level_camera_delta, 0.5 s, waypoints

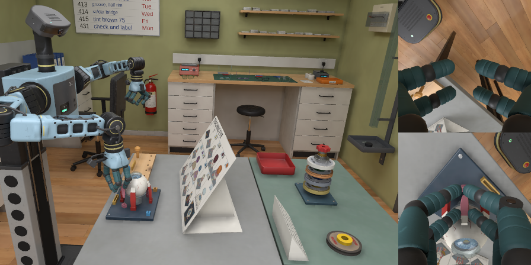R -255 532 908, 3 100 2, -69 0 73, 0, tips 19 -11 130, 19 6 129, -19 11 131, -19 -12 131. L -310 436 1573, 0 100 0, 66 0 75, 20, tips 19 18 109, 19 -18 109, -19 -18 109, -19 18 109. Base. Camera 638, 1 34 94, 100 -3 0

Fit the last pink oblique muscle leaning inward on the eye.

R500510501499500500501t500500500i500501500m500496499r500504499 L500500500500500500501t500499500i500500500m500500500r500499500 B500500500
